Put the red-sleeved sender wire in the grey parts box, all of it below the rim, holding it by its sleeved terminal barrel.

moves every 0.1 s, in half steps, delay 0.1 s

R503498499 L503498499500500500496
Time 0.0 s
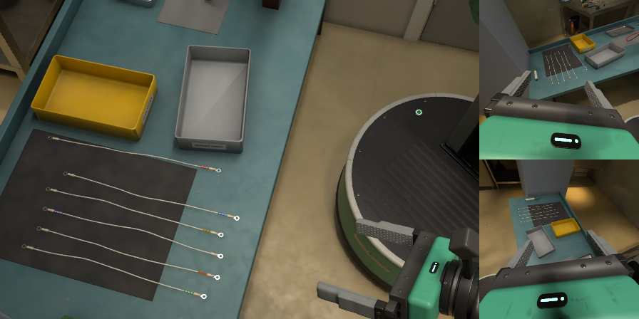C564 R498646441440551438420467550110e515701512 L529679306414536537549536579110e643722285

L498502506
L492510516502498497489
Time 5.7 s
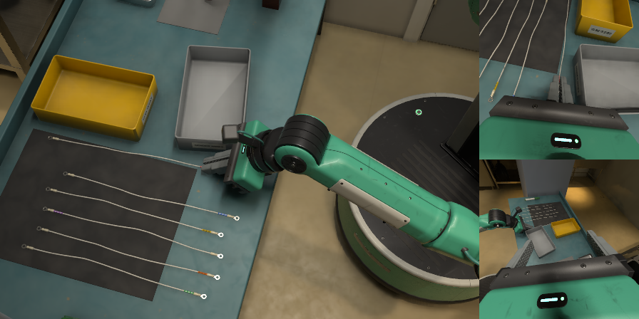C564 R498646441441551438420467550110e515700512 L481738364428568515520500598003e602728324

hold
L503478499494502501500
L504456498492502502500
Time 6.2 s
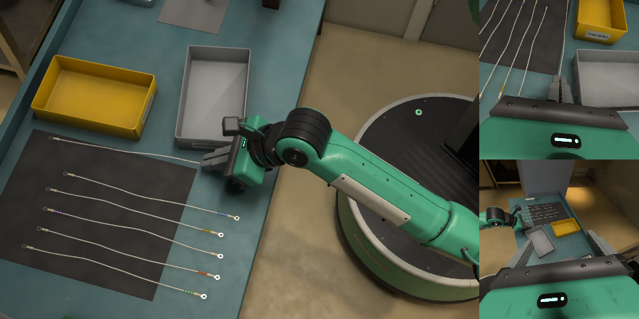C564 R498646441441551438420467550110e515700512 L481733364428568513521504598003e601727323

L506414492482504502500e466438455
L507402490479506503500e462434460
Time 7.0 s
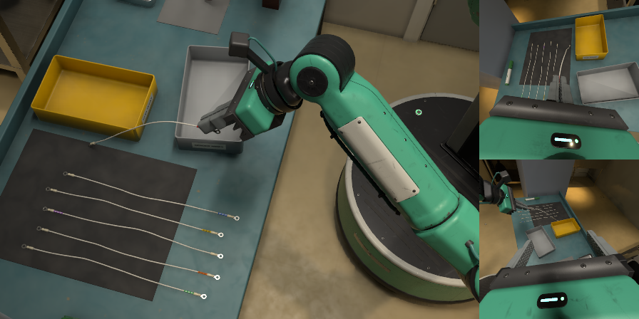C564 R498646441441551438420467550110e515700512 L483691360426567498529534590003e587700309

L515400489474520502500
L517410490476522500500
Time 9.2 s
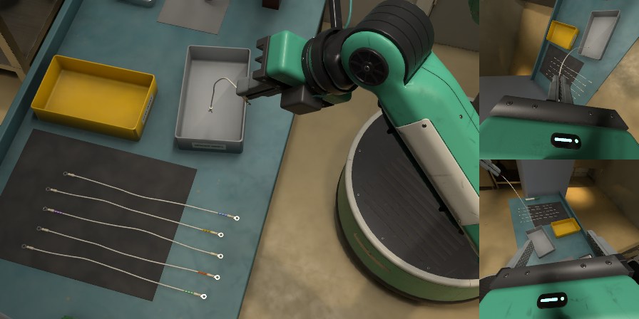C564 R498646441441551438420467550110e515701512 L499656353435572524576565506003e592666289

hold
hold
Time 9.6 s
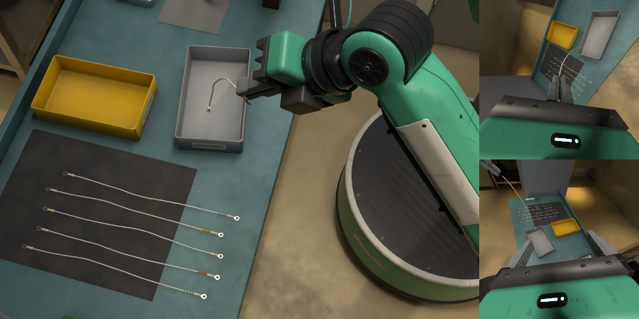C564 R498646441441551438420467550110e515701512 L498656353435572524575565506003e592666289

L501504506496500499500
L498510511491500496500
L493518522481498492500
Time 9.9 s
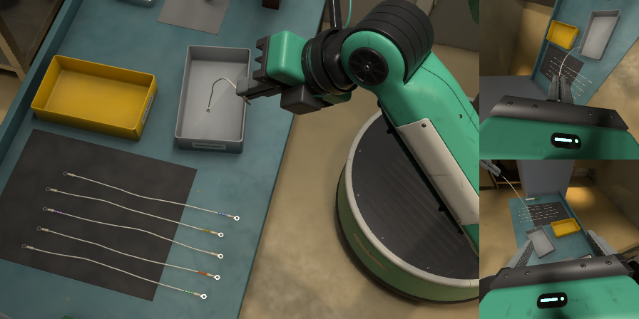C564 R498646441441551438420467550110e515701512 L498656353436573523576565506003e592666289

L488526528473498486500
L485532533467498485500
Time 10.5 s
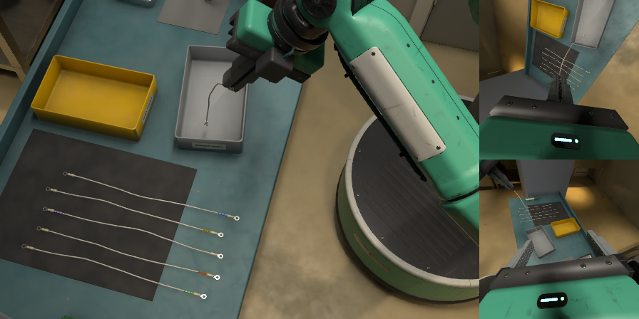C564 R498646441441551438420467550110e515701512 L493666362447585499584553489003e581655301

L482560551488500492500
L488568557505500493500e475540544
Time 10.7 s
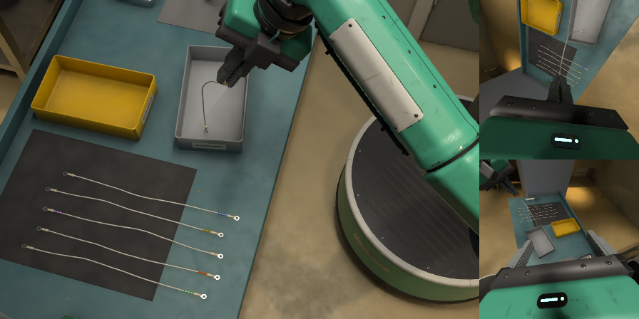C564 R498646441441551438420467550110e515701512 L491671367451587490587547485003e577653307

L494570559520500492500e485562533
L503570553531500490500
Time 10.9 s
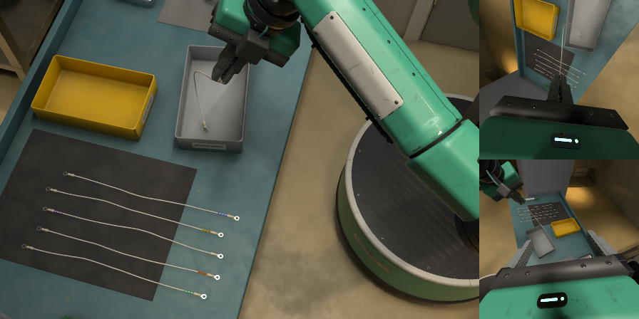C564 R498646441441551438420467550110e515700512 L489678373453588490588545485003e574656312

L507566543535498488500
L509570533535496485500
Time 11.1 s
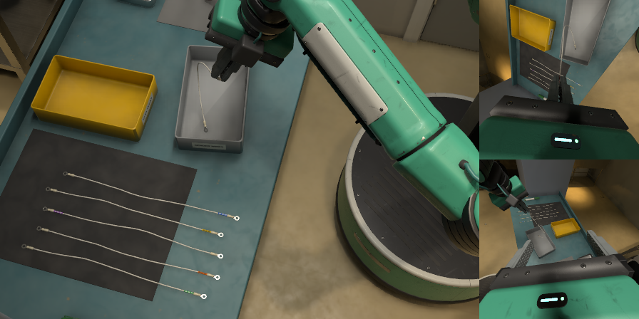C564 R498646441441551438420467550110e515700512 L489685379457590500590543490003e573663314

L507568524534496482500
L506570516532496481500
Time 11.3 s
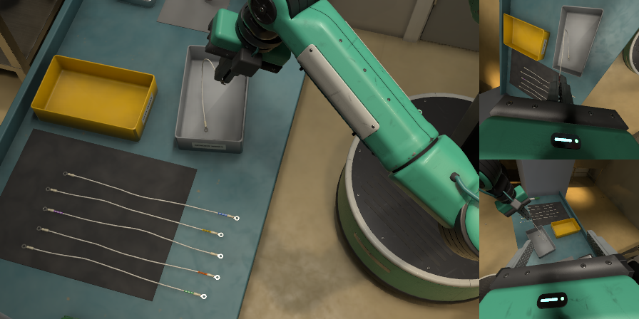C564 R498646441441551438420467550110e516701512 L490693382462592511592539496003e574670315

L505572511532496481500
L503576509532496481500
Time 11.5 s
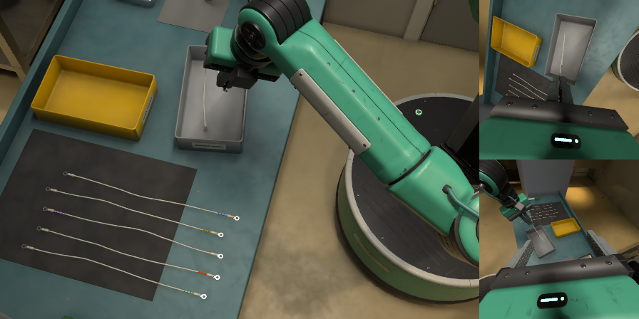C564 R498646441441551438420467550110e516701512 L490700384468592521595532502003e575677316

L503578507531496480500e511566515
L499576504525494481500e510560521
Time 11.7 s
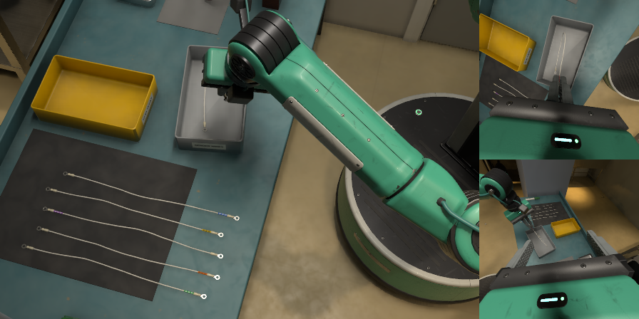C564 R498646441441551438420467550110e516701512 L490709385475591532597525506003e577683316

L497574505521494483500
L495566504516494484500
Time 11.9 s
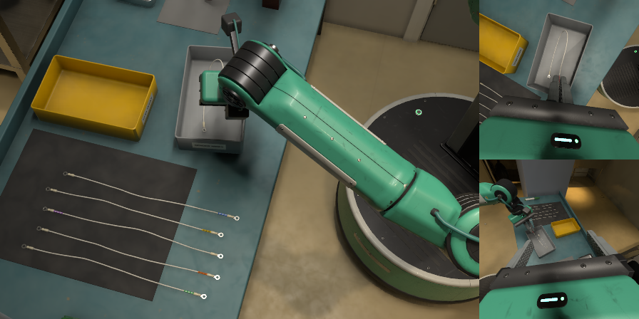C564 R498646441441551438420467550110e515700512 L490717386481590540598516510003e578690318

L494562501512494486500
L493552500508496488500
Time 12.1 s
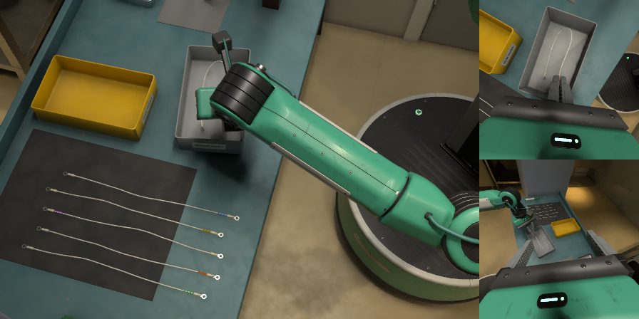C564 R498646441441551438420467550110e515700512 L489725386486588545599509513003e578694321

L493546500507496490500
L496532499505496493500
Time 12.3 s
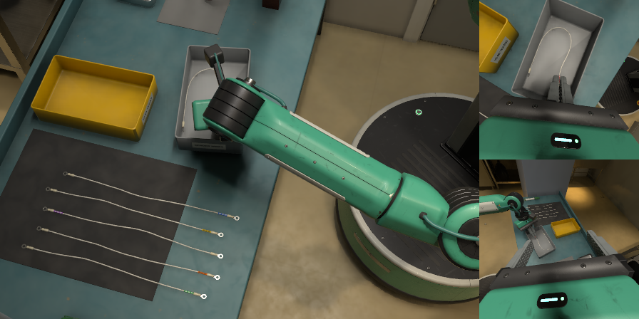C564 R498646441441551438420467550110e515700512 L488729386488587547599506515003e578696323

L498518499502498497500
L501506498
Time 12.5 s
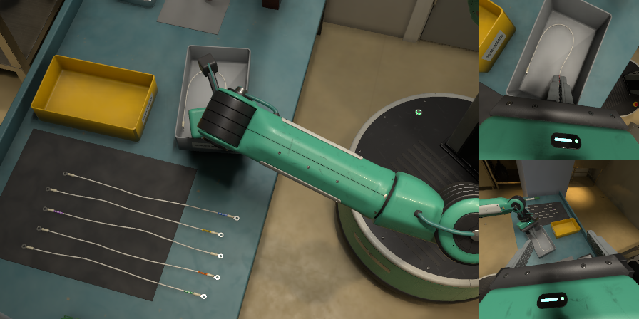C564 R498646441441551438420467550110e515700512 L487735387491586550599501516003e578697325

hold
hold
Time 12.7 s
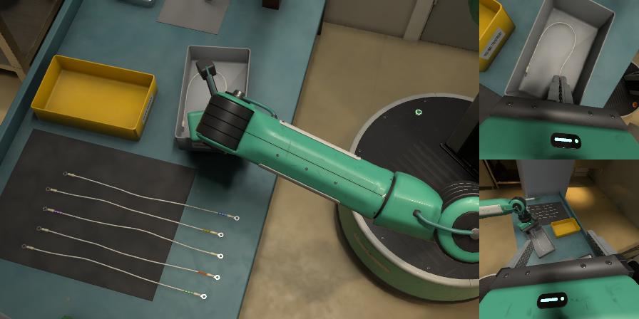C564 R498646441441551438420467550110e515700512 L487736386491586550599500516003e578697325

hold
hold
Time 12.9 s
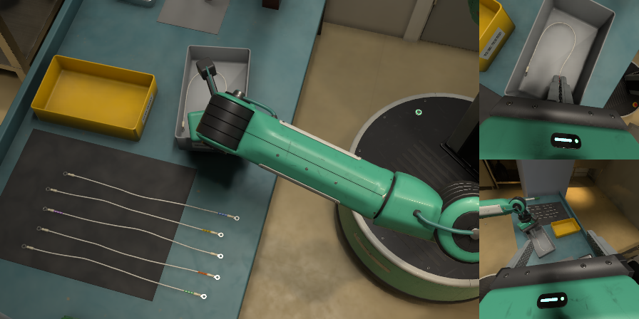C564 R498646441441551438420467550110e515700512 L487736386491586550599501516003e578697325

hold
L503498499500500500515
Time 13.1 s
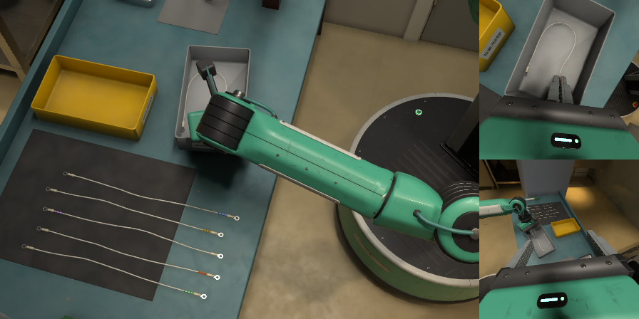C564 R498646441441551438420467550110e515700512 L487736386491586550599501516003e578697325

hold
hold
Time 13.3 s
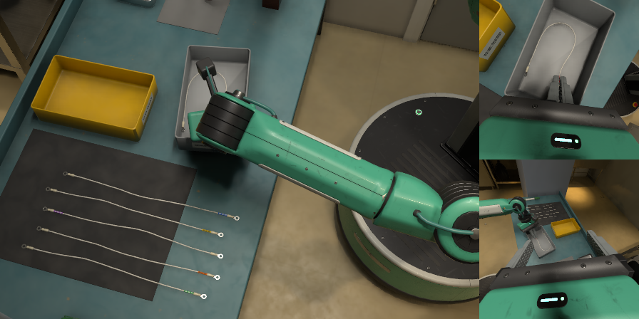C564 R498646441441551438420467550110e515700512 L487736386491586550599500516006e578697325

hold
hold
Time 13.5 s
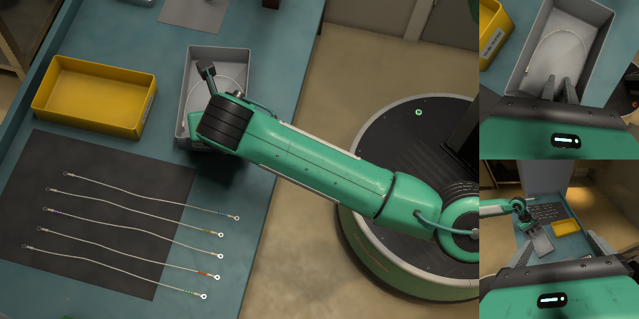C564 R498646441441551438420467550110e515700512 L487736386491586550599500516018e578697325

hold
hold
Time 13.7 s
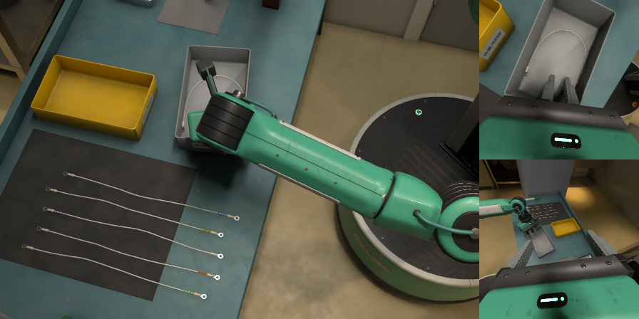C564 R498646441441551438420467550110e515700512 L487736386491586550599500516018e578697325

L503484499
L503466499503500499500
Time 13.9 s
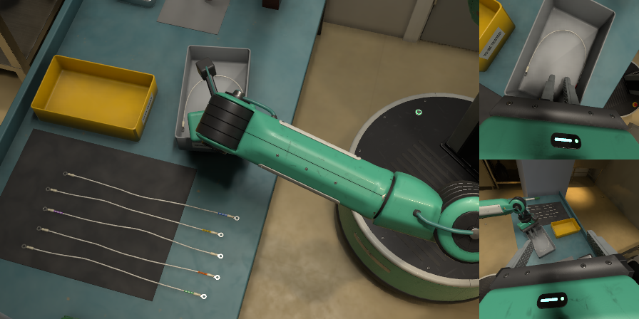C564 R498646441441551438420467550110e515700512 L487736386491586550599500516018e578697325

L503440499507500500500
L502420497511500502515
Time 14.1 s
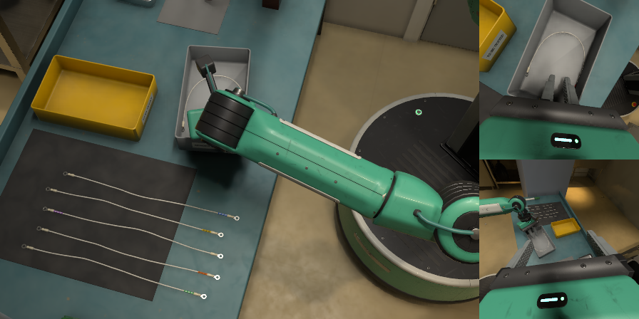C564 R498646441441551438420467550110e515700512 L487733386492586550599500516018e578696325

L507408483514500505500
L510406468517500504532e505486472
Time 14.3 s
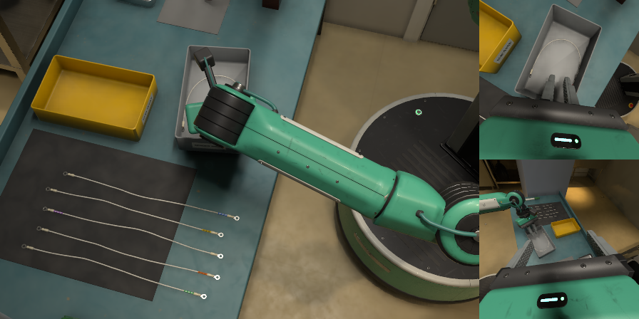C564 R498646441441551438420467550110e515700512 L487725386491584554599500516021e577694323

L512408455519500504500e509490470
L512420450519500501507
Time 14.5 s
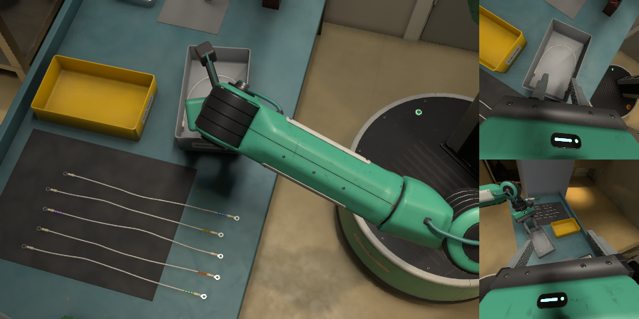C564 R498646441441551438420467550110e515700512 L488715383489581558599501517053e578692319

L508438460516500501500
L507460476511500502500
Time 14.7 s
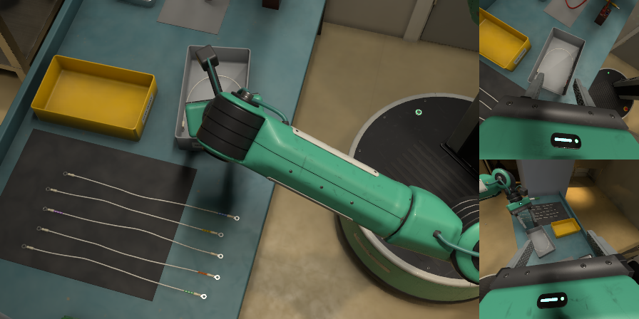C564 R498646441441551438420467550110e515700512 L489707377489576563599500517060e579691316

L505480489
hold
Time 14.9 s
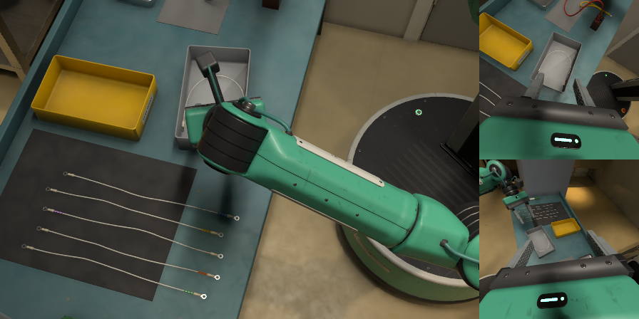C564 R498646441441551438420467550110e515700512 L489703375488574566599500517060e580690314

hold
L503498499
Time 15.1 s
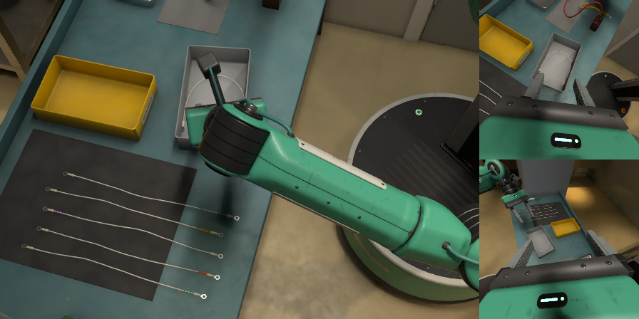C564 R498646441441551438420467550110e515701512 L489702374488573567599501517060e580690313

hold
hold
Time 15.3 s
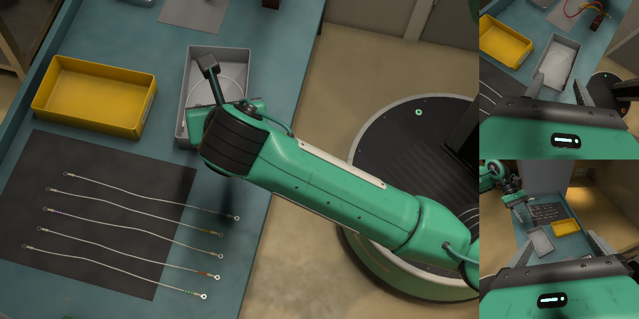C564 R498646441441551438420467550110e515700512 L489702374488573567599501517060e580690313

hold
hold
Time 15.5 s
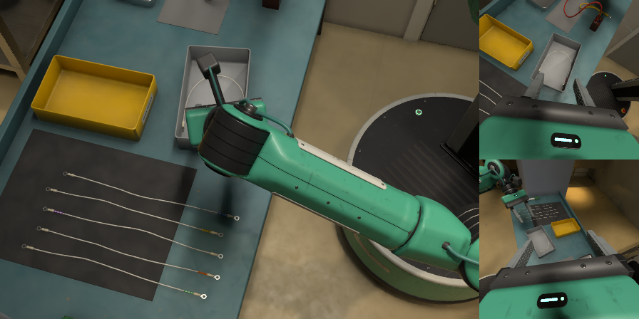C564 R498646441441551438420467550110e515700512 L489702374488573567599501517060e580690313

hold
hold
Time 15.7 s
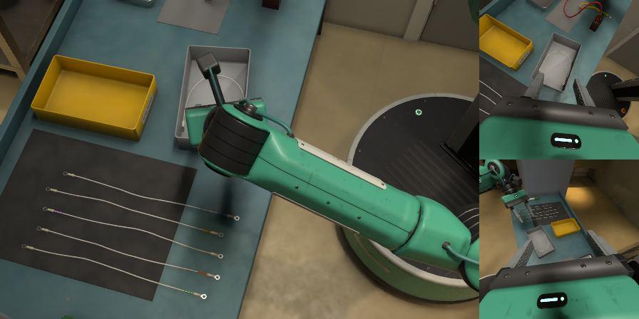C564 R498646441441551438420467550110e515700512 L489702374488573567599501517060e580690313

hold
hold
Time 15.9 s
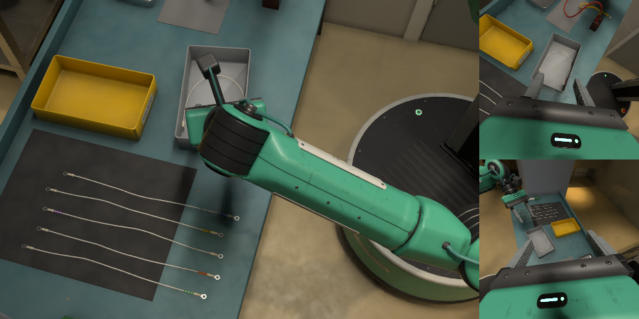C564 R498646441441551438420467550110e515700512 L489702374488573567599501517060e580690313

hold
hold
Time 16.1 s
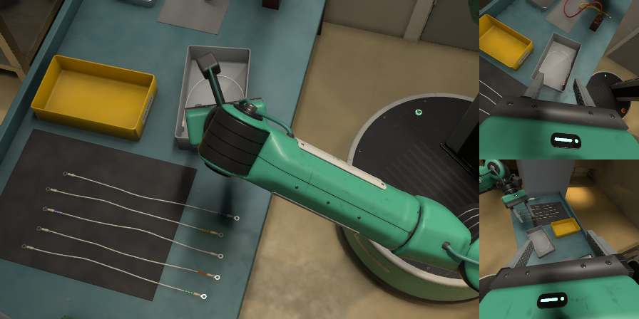C564 R498646441441551438420467550110e515700512 L489702374488573567599501517060e580690313

hold
hold
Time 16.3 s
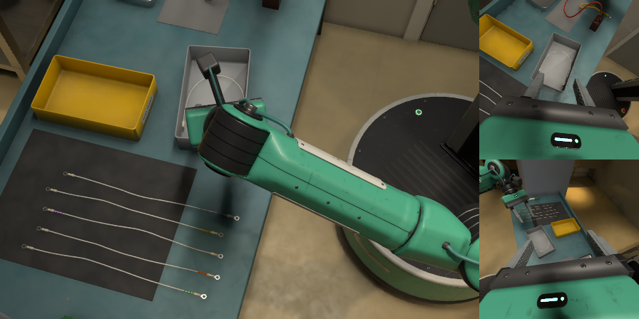C564 R498646441441551438420467550110e515700512 L489702374488573567599501517060e580690313

hold
hold
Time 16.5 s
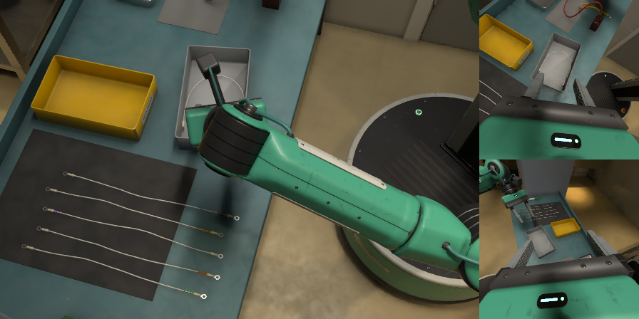C564 R498646441441551438420467550110e515700512 L489702374488573567599501517060e580690313

hold
hold
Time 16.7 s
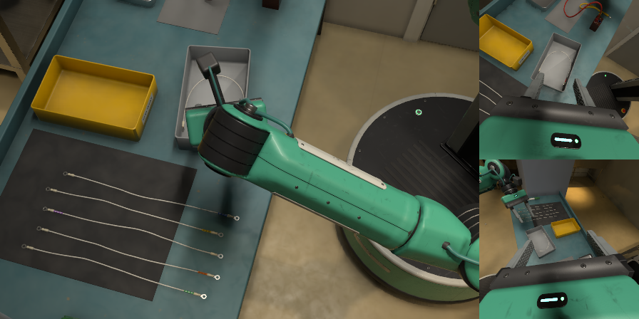C564 R498646441441551438420467550110e515700512 L489702374488573567599501517060e580690313

done
